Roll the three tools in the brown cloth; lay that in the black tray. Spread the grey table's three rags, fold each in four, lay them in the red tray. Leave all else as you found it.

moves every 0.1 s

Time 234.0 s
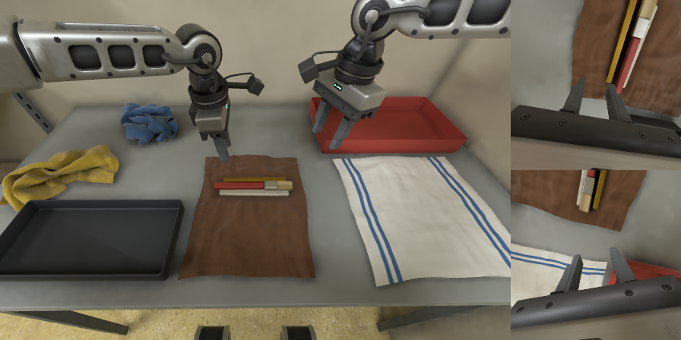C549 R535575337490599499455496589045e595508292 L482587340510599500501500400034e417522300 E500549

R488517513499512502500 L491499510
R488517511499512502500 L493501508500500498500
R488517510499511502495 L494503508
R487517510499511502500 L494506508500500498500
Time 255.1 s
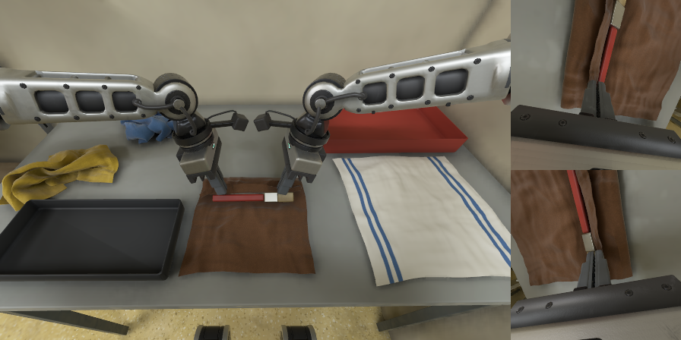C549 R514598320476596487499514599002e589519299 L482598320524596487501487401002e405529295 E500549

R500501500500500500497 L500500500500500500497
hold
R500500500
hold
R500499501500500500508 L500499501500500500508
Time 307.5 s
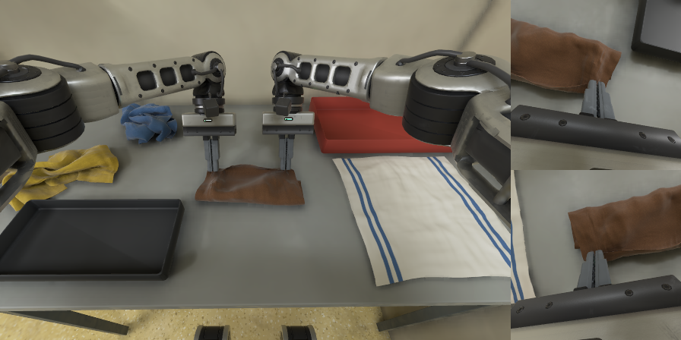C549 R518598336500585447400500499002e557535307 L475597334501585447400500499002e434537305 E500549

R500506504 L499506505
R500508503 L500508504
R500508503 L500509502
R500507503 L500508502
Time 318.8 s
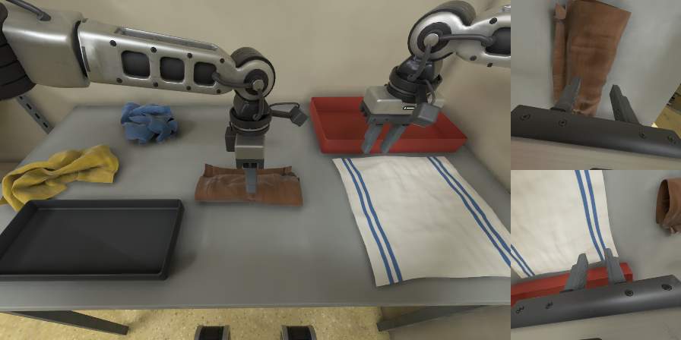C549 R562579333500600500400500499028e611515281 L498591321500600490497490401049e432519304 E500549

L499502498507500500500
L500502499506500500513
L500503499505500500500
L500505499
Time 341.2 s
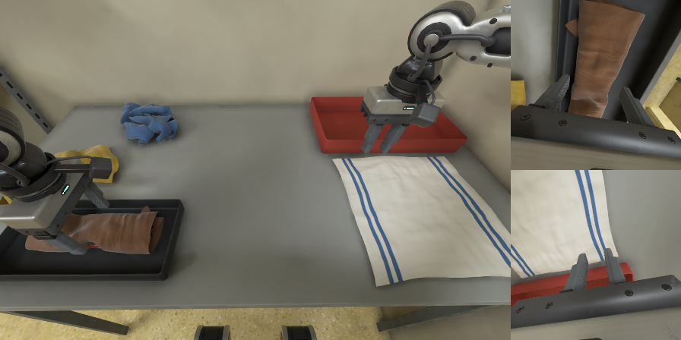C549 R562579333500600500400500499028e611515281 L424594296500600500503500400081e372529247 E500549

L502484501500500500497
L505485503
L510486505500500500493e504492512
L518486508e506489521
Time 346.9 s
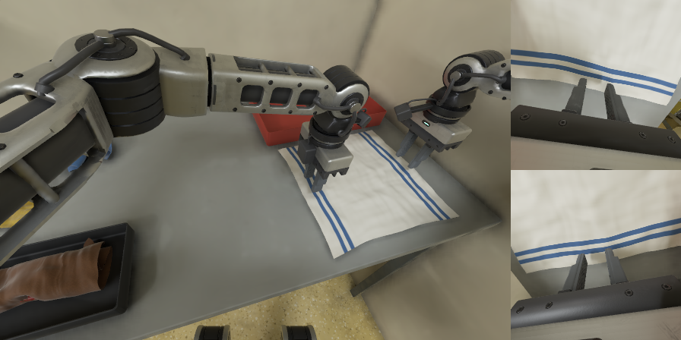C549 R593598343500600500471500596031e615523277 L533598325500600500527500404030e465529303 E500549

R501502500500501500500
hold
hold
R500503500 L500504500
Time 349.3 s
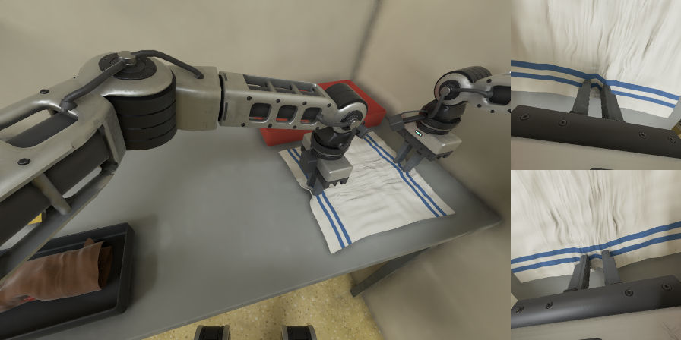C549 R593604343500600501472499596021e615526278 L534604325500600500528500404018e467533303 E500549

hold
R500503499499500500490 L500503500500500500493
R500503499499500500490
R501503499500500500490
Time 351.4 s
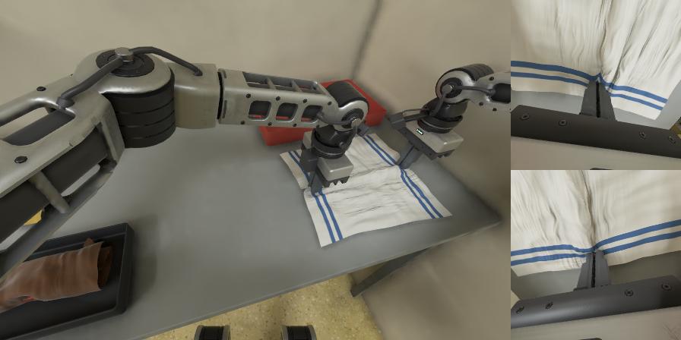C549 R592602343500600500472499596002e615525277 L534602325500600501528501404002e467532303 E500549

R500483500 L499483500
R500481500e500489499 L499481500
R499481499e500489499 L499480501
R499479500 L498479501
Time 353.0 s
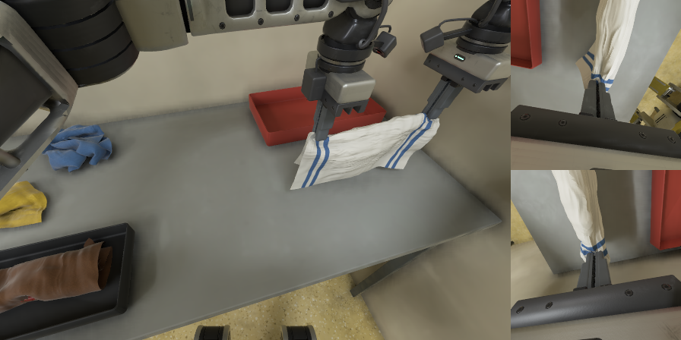C549 R588565344499600500474499596002e613512277 L529565328500600500526500404002e461513303 E500549

R488494515502500500500 L487494516502500501500
R486494519 L486494519503500501500
R485495521502500501500e483493516 L485495522
R485496522503500501500 L484495523502500501500
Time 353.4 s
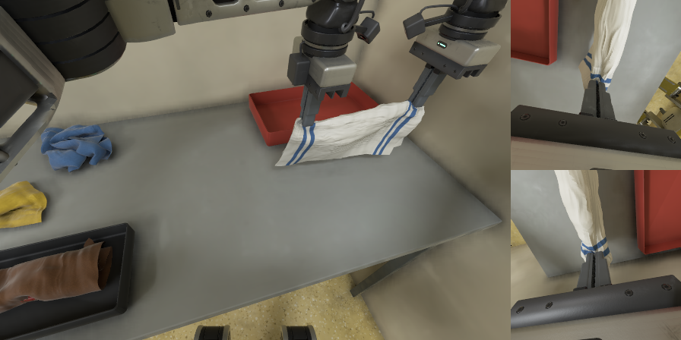C549 R582563352499600503474497596002e607510283 L523563336499600503526503404002e458512303 E500549

R486495523504500500500 L484496522503500501500
R486496522503500500500 L486496521503500501500
R486497520503500501500 L487497520503500501500
R489498516 L489497517
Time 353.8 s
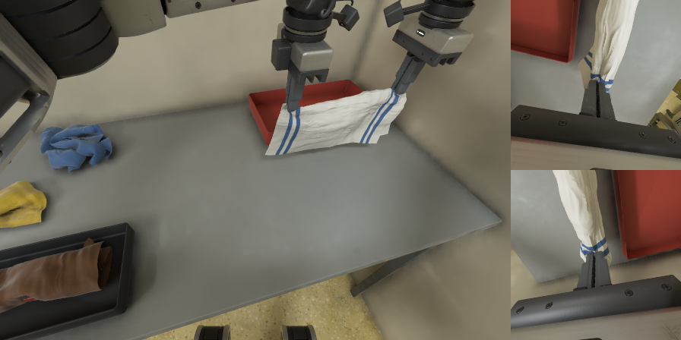C549 R576561361498600507474493596002e600509289 L517561345498600507526507404002e457511303 E500549

R492498512 L491498512502500500500
R495498507501500500500 L495499506
hold
hold
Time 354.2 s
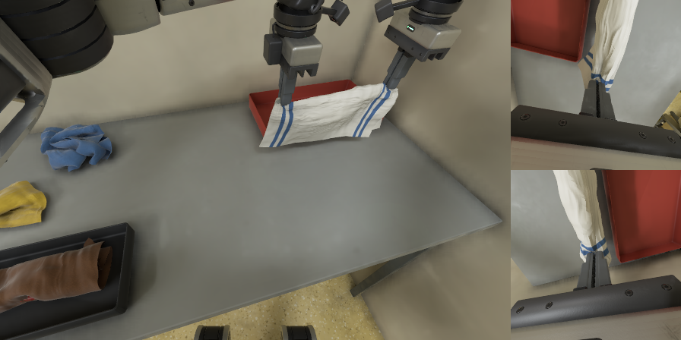C549 R573560364498600508474492596002e597509291 L514560348498600509526509404002e456511303 E500549

L500500500
hold
hold
hold
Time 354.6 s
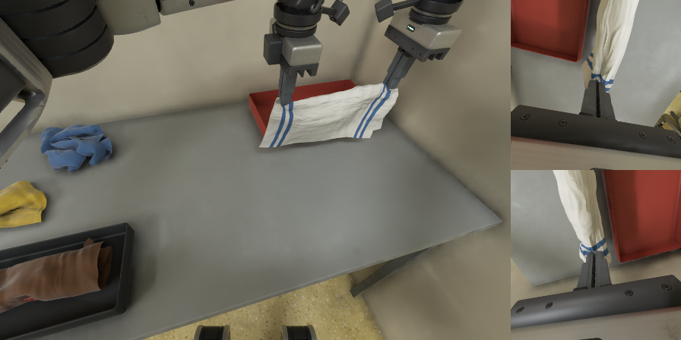C549 R574560364497600508474491596002e597509291 L514560348498600509526509404002e456511303 E500549

hold
hold
R493502497501500500500 L493502497501500501500
R486505494502500500500 L486505494
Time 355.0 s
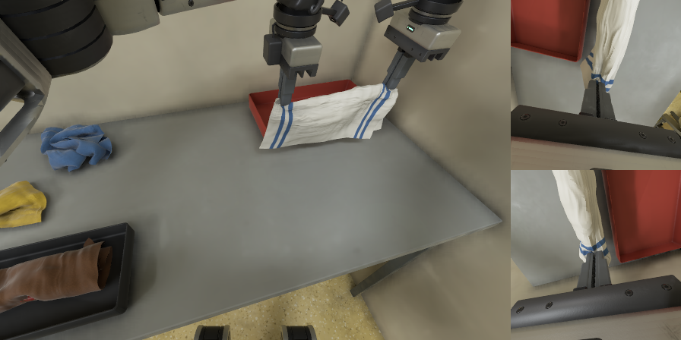C549 R572561364497600509474491596002e597509291 L513561348497600509526509404002e454511303 E500549

R483507493502500500500 L482507493502500501500
R485508492503500501500 L485508492503500501500
R491509491504500501500 L491509491503500501500e483496499
R497510490505500502500 L496510490504500501500
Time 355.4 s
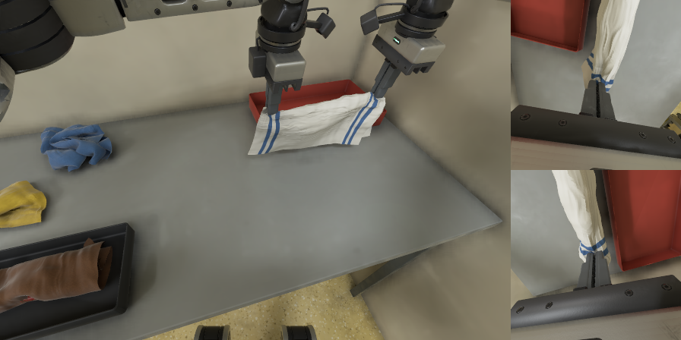C549 R567564360497599513474486596002e601510289 L507564344496599513526514404002e445510304 E500549

R501511489505500502500 L499511488505500501500
R502511487506500502500 L501511487506500502500
R502510486506500501500 L502510486506500502500
R504510486506500501500 L503509486506500502500
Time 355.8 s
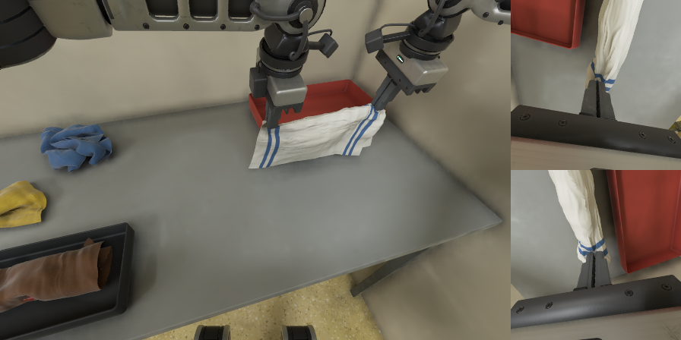C549 R567569355494597522475478594002e609512282 L508569339494598521526522406002e443509304 E500549

R504510486506500502500 L503509486506500502500
R504510485506500502500 L505510485506500502500
R505510484506500501500 L505511484506500502500
R505511484506500501500 L504511484506500502500
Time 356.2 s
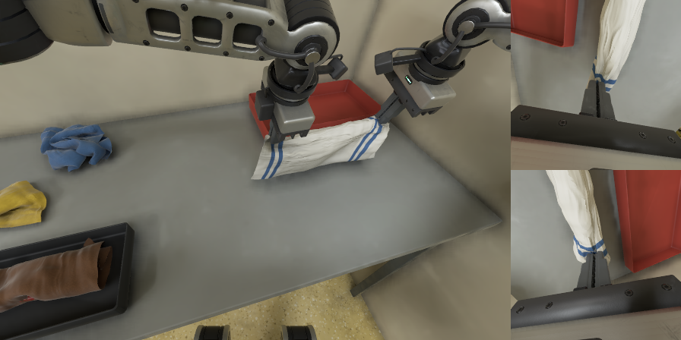C549 R569573349492595530475469592002e616515274 L509573333492595530525531408002e444509303 E500549

R505513483507500502500 L504513482507500502500
R506516481508500503500 L505516481508500502500
R506518479509500503500 L506518479509500502500
R506520478510500502500 L506519478509500503500
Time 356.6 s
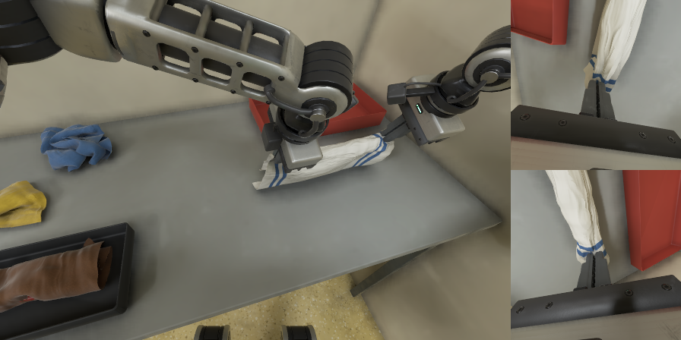C549 R571579341489590541477457587002e623521263 L512579325489591541524542413002e449509303 E500549

R506520479509500502500 L505520478509500503500
R506520479509500503500 L505520479509500503500
R505519480508500502500 L505520480509500502500
R505520480508500502500 L505519480508500502500
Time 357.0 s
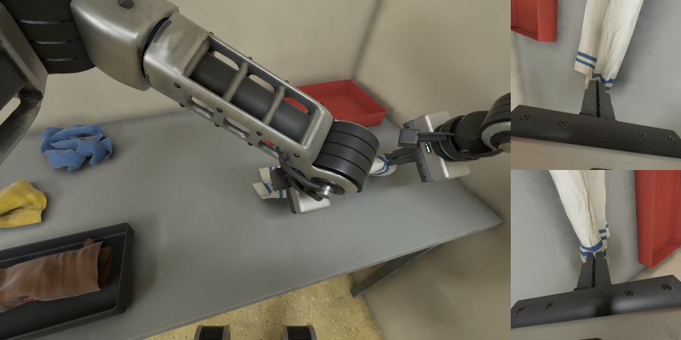C549 R573588332486584553478445581002e628527250 L514588316486584553522555419002e459511303 E500549

R505520481508500502500 L505519481507500502500
R506519482507500502500 L505519482507500502500
R505516483505500501500 L505517483506500502500e521517497
R504514484503500501500 L504515484e514522499
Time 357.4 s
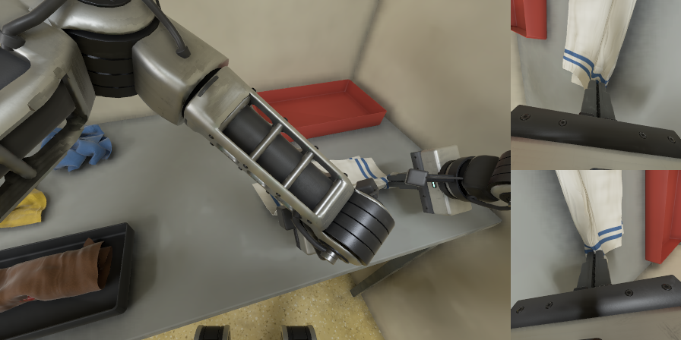C549 R575596324484578561480437575002e630531239 L516596308484577561520563425002e469516301 E500549

R504512485502500501500 L503512485501500501500e510519499
R504510486 L503509486
R504507489 L503507488
R503505491 L503505491
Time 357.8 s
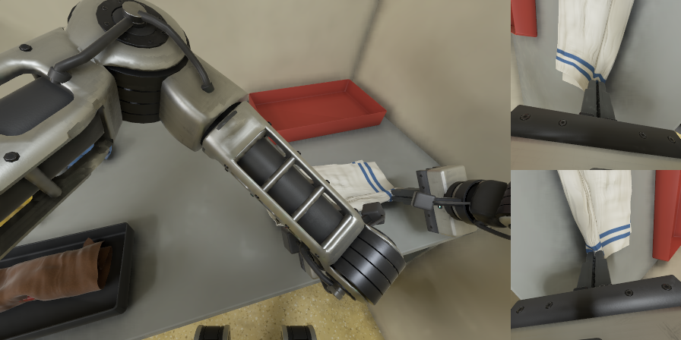C549 R577600318483576562480436574002e630532233 L518600302483577562520564426002e473522300 E500549

R501503495 L501503495
R501501498
hold
hold
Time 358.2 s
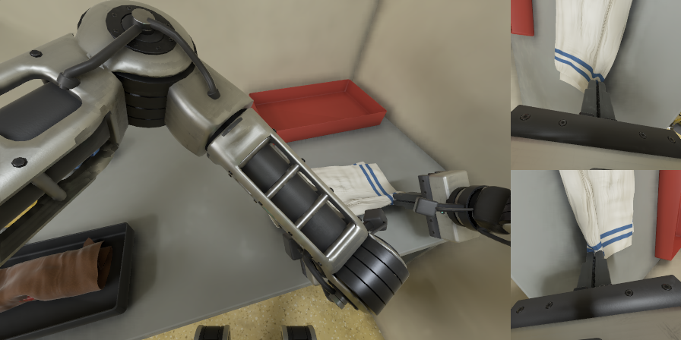C549 R577601317483577562480436574002e630532231 L518600301483577562520564426002e474523300 E500549

R500500500500500500510 L500500500500499500510
R500500500500500500507 L500500500500499500507
hold
R500500500500500500497
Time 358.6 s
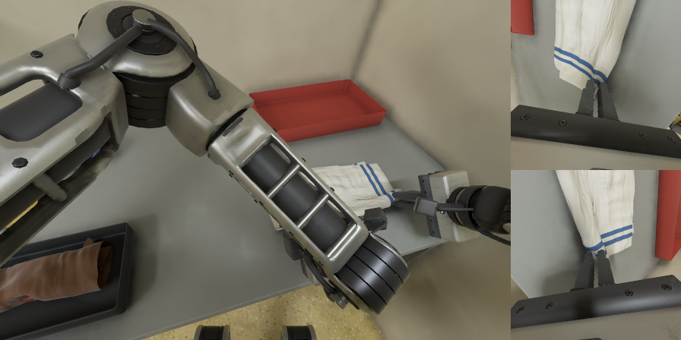C549 R577601317483577562480436574008e630532231 L518600301483577562520564426008e474523300 E500549

hold
R500500500500500500506
hold
hold
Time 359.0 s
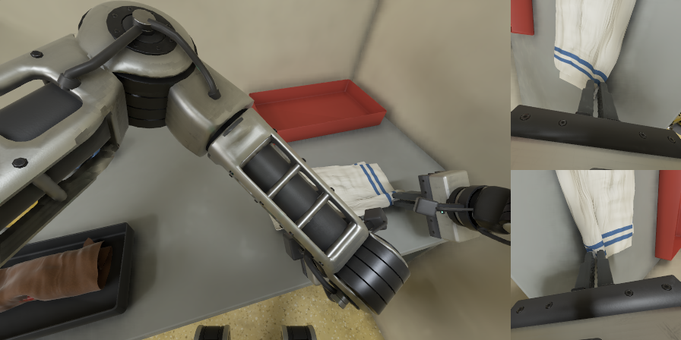C549 R577601317483577562480436574006e630532231 L518600301483577562520564426008e474523300 E500549

R500500500500500500508 L500500500501500500506
R500499500 L500499500
R501498499 L500498499
R502495496500500499500 L501495495499500499500
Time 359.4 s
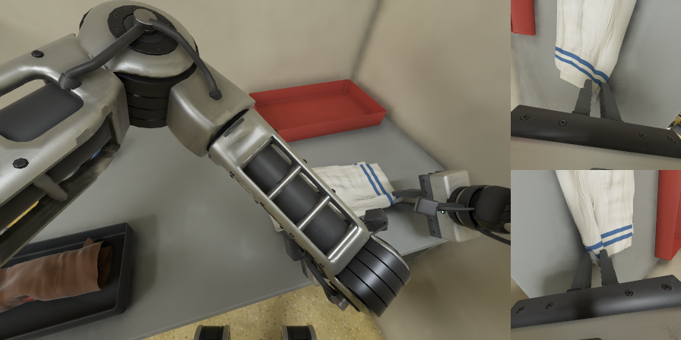C549 R578600317483577562480436574014e630532231 L518600301483576562520565427014e474523300 E500549

R502492492499500499504 L502492492498500499504
R501489490498500500500 L503489490498501500500
R502487491497500499500 L503488491497501500500
R501487495496499498500 L500487495496500499500
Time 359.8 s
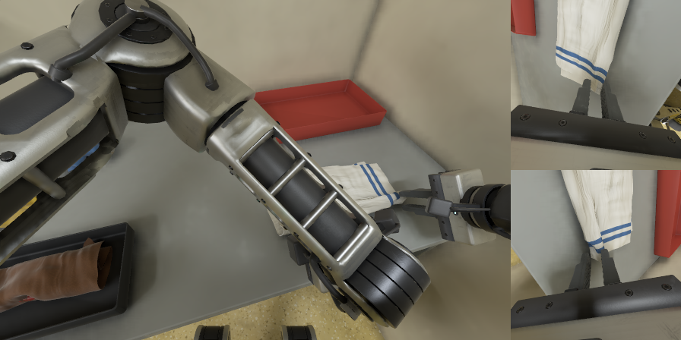C549 R578596313484578560480438576018e630532225 L519596297484578560520562424018e474521300 E500549

R500489499495498497503 L496487499495501499500
R499490501494496496500 L493487500493502500500
R498490502493494495500 L490487500492503500500
R498490502492493493500 L488487500491504500500
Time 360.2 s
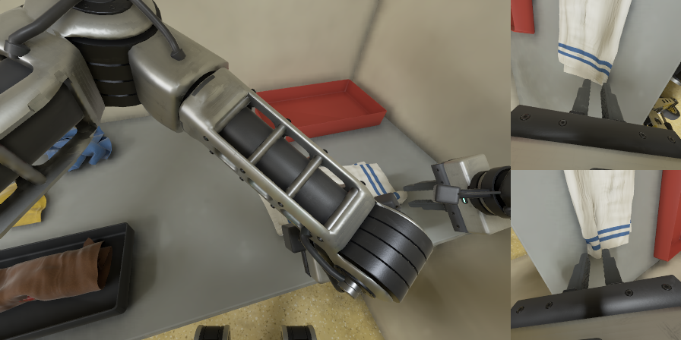C549 R578591313485584552472446579021e630532229 L516590296486584553519554418018e467517302 E500549

R497490502492492492500 L486488500490505500500
R497490502492491493500 L484488500489505500500
R497491502492490493504 L483489501489505500503
R497492503492490493500 L483490501490505501500
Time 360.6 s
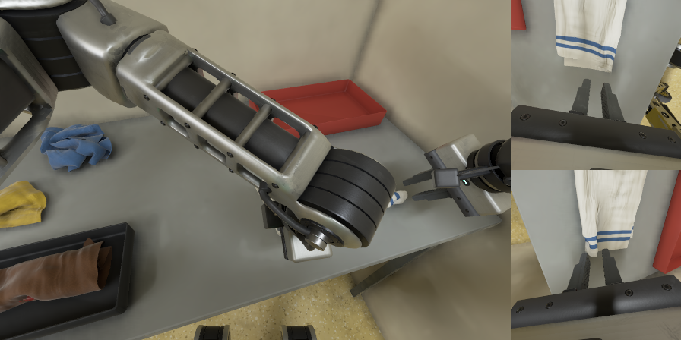C549 R577587314489591540456459580023e630530237 L510585296490591540512541410021e453515304 E500549

R496493503493490494504 L483491501491506501500
R496494503493489494500 L483492501492506500500
R495494503494489494500 L482492502493505500500
R494495504494488494500 L479493502493505500500
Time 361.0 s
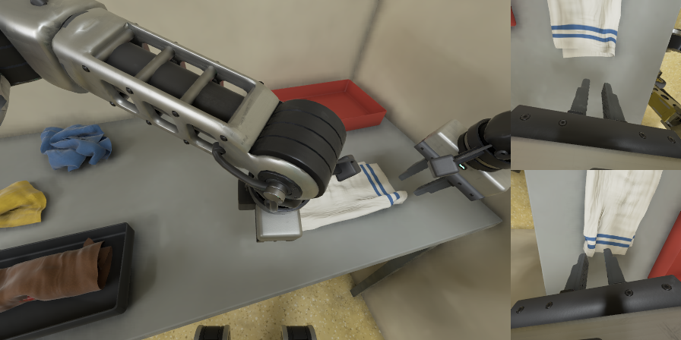C549 R575584315492595529440472575027e629528246 L503581297492595529504530405021e441514305 E500549

R494496505494487495503 L477493502492506500503
R492496506494486495500 L476494503492507500500
R492495506494486495500 L475494504493507500500
R491495506494485495500e491490524 L473494504493507500500
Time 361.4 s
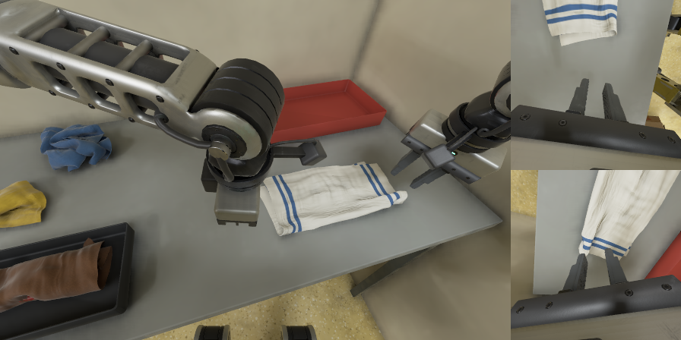C549 R572582317495598519425483564030e626526256 L492579298495598519495519402024e425514302 E500549

R491496506494485496503 L473494504493506499500
R491497506495485496500 L473495504494506499500
R491497506495485497500 L474496504494507500504
R491496505495485497500 L475496504494507500500
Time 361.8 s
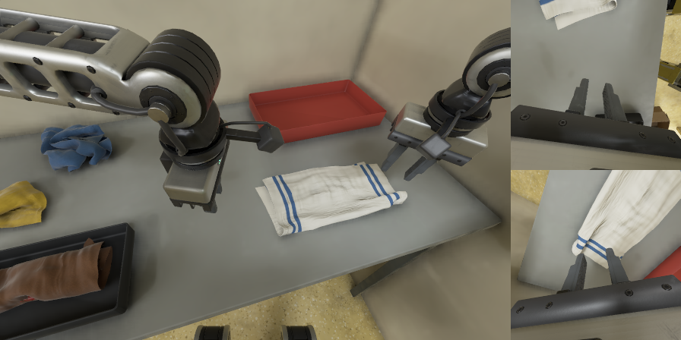C549 R568581320497599510412493546033e623523265 L481577300498599510485510402028e410516297 E500549

R491497505495486497500 L476496505494506499500
R492497505495488498500 L478496504495505499500
R493498505496489499503 L480496503496504500500
R494498504497491499500 L484497503497504500500
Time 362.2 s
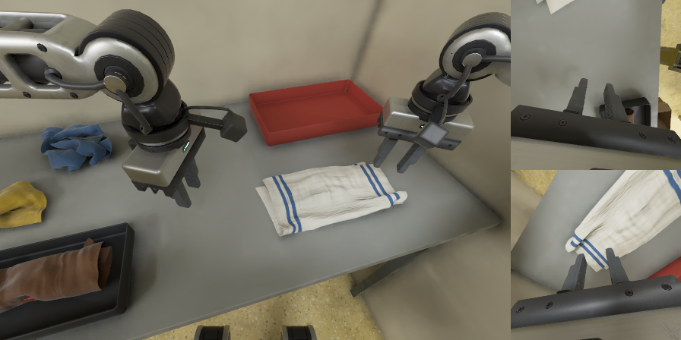C549 R565580322499600503404498529035e619521272 L472575301499600503478503403028e400518291 E500549

R496498503497493499500 L487498502497504499503
R497499502498496499500 L493499501
hold
L500500500
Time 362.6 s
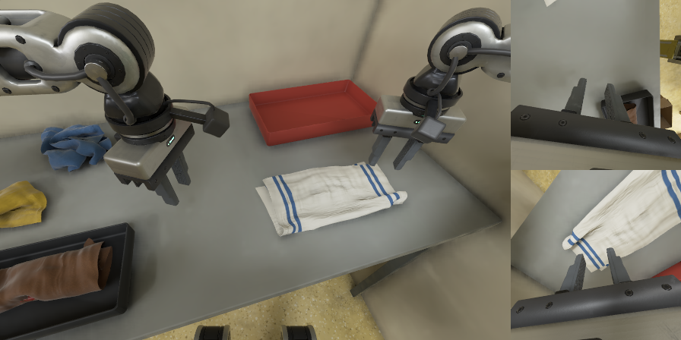C549 R563579323500600500403500522036e617520274 L468574302501600500474500403031e397519288 E500549

hold
hold
hold
R493504500500494500500
R484508500500489500503
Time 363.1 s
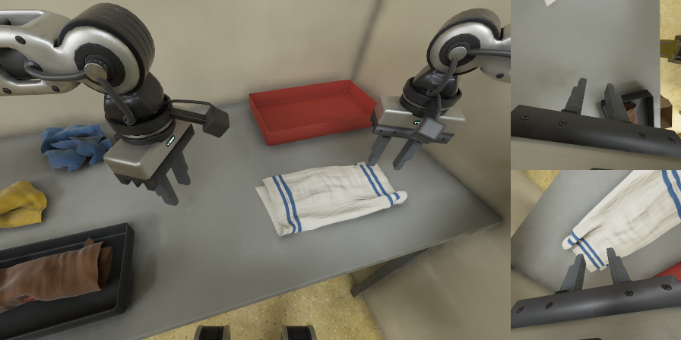C549 R562580323500600500402500519036e616521275 L468574302500600500474500403031e397519288 E500549

R477512501500485500500
R474514501500483500503e487500517
R473515501500482500500e485500518
R473516501500483500500e483503519
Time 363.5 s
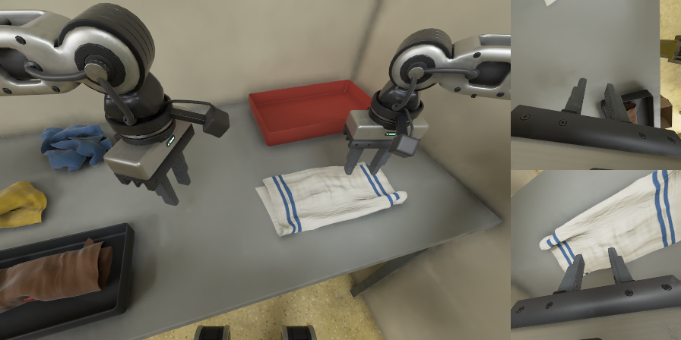C549 R552585323500600500400500496040e611521282 L468574302500600500474500403031e397519288 E500549

R477517500500486500500e485505516
R482518500500488501500
R489519500500491500500
R493520501500494500500
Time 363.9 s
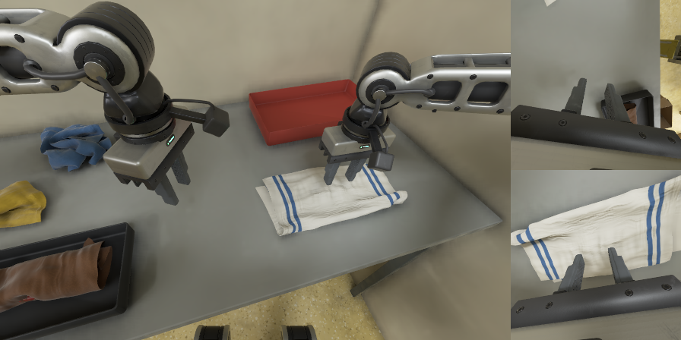C549 R544593323500600500403500477040e605524288 L468574302500600500474500403031e397519288 E500549

R496521500500497500500
R497520500500498501500
R498516500
R499513500
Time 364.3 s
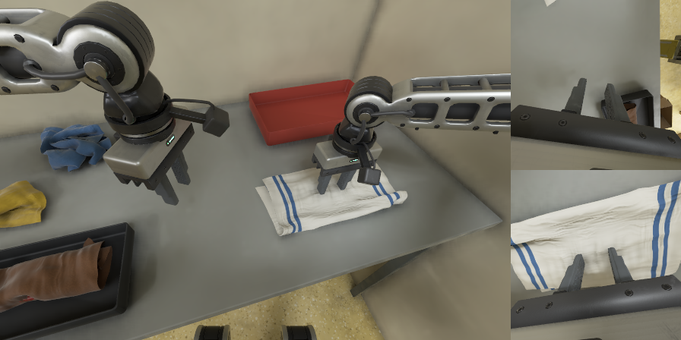C549 R542601323500600500403500474040e604527290 L468574302500600500474500403031e397519288 E500549

R500510500
R501507500
R500504500
hold
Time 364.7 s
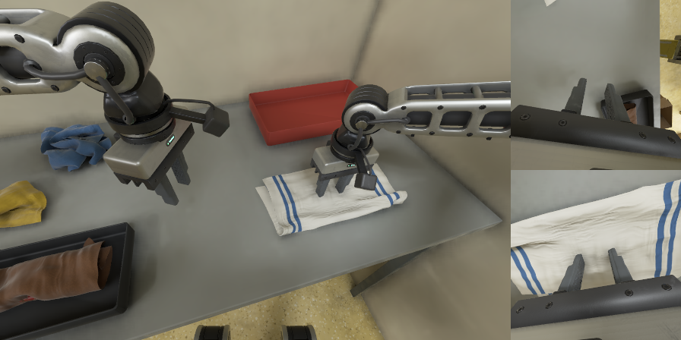C549 R543604323500600500403500474040e604529290 L468574302500600500474501403031e397519288 E500549

hold
R500503500500499500497
hold
R500503500500500500500
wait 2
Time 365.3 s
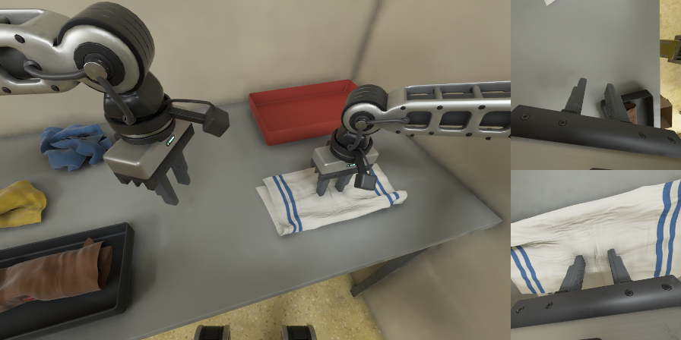C549 R542604323500600500404500474037e603529290 L468574302500600500474501403031e397519288 E500549

R501503499500500500490
R501503499500500500490
hold
R500503499499500500492
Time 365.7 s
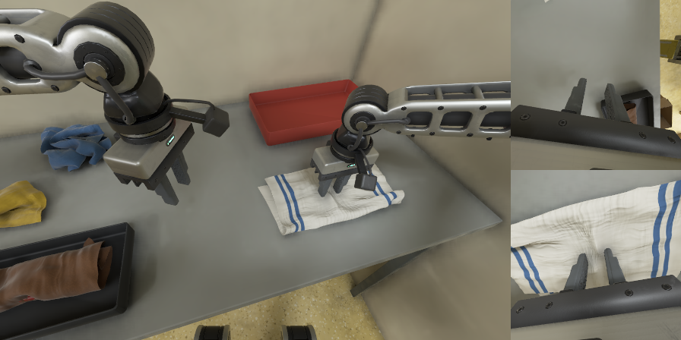C549 R543604323500600501404500474028e604529290 L468574302500600500474501403031e397519288 E500549

hold
hold
R501503499500500500490
R501503499500500500490
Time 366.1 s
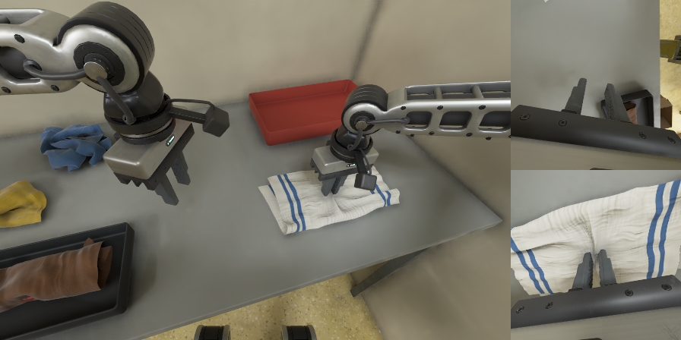C549 R542604323500600501404500473011e604529290 L468574302500600500474501403031e397519288 E500549

hold
R500503499499500500496
hold
hold
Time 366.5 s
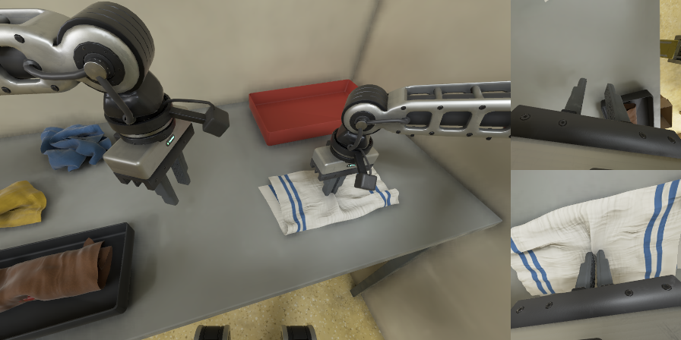C549 R542604323500600500404500473005e604529290 L468574302500600500474501403031e397519288 E500549

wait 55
R501496499
R501488499
R500480500500500500495
R500476500
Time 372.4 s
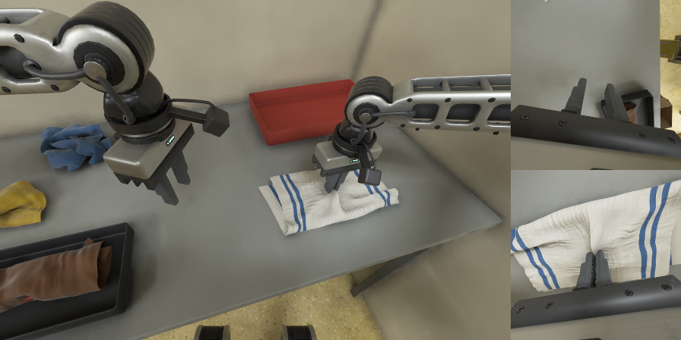C549 R543599323500600500404500473002e604527289 L468574302500600500474500403031e397519288 E500549

R500473500
R500472500
R500471500e500485498
R500471500e501484497
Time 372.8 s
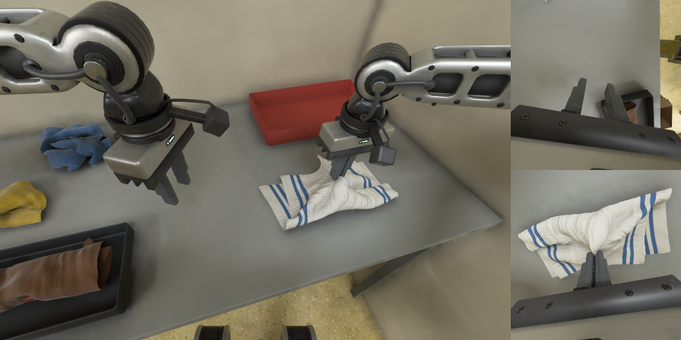C549 R543587323500600500404500473002e605522288 L468574302500600500474500403031e397519288 E500549

R500473500
R500476500
R500479501
R500482500
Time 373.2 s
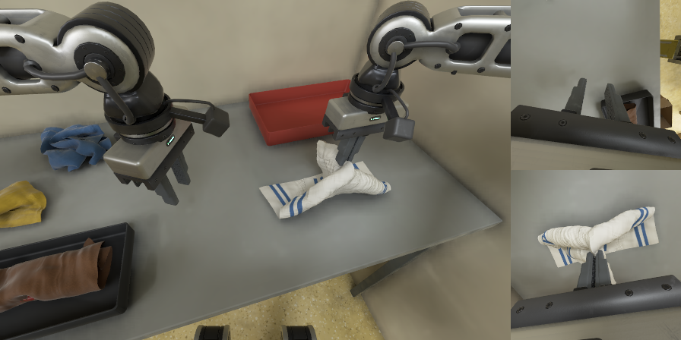C549 R543577323500600500404500473002e605517287 L468574302500600500474500403031e397519288 E500549

R500490500
R500497500
hold
hold
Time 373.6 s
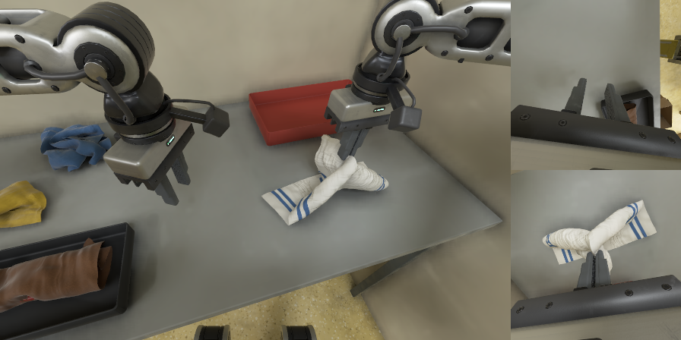C549 R543574323500600500404500473002e605516287 L468574302500600500474500403031e397519288 E500549

hold
R500497500e500495500 L500496500e501492500
R500489500e500488500 L500489500e501485500
R500480500e500480500 L500480500e501479500
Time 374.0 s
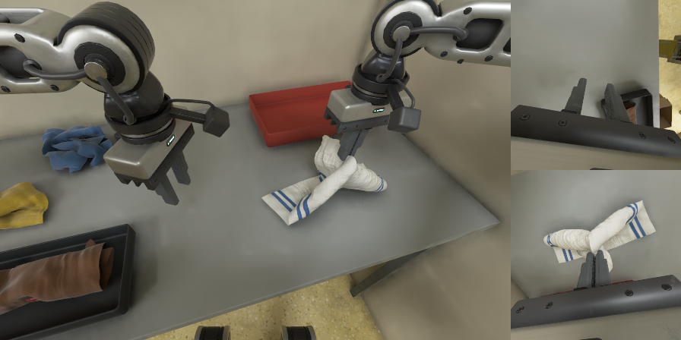C549 R543574323500600500404500473002e605516287 L468574302500600500474500403031e397518288 E500549

R500475500e500476500 L500475500e501477500
R500473500e500475500 L500472500e501475500
R500473500e500476500 L500474500e501475500
R500477500e500477500 L500478500e501477500
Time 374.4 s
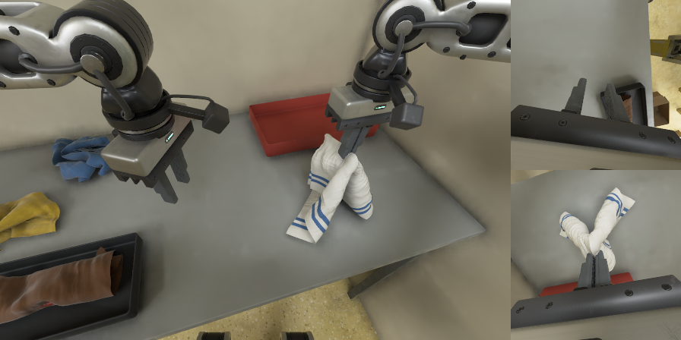C549 R543573323500600500404500473002e605516287 L468573302500600500474500403031e397517288 E500549

R500484500e500480500 L500485500e501481501
L500493500
hold
hold
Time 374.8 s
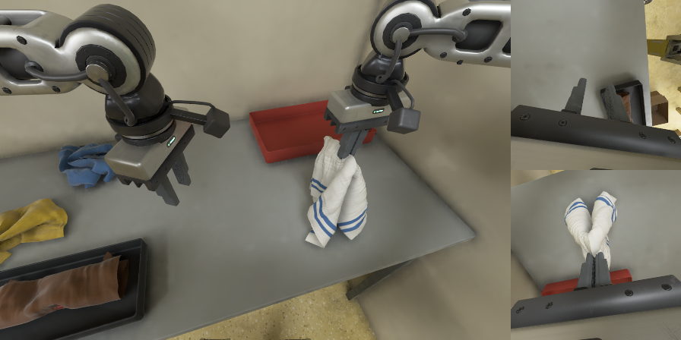C549 R543575323500600500404500473002e605516287 L468574302500600500474500403031e397518288 E500549

hold
hold
hold
hold
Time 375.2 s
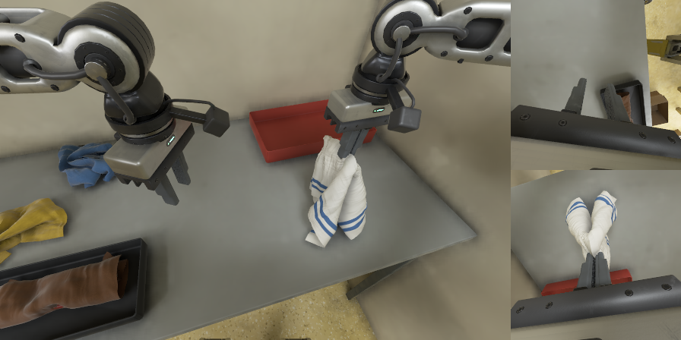C549 R543574323500600500404500473002e605516287 L468574302500600500474500403031e397518288 E500549

hold
hold
hold
hold
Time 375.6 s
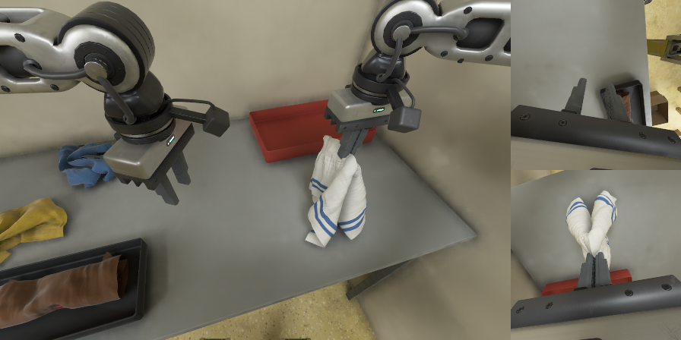C549 R543574323500600500404500473002e605516287 L468574302500600500474500403031e397518288 E500549

hold
R495506505
R490512511
R486517516
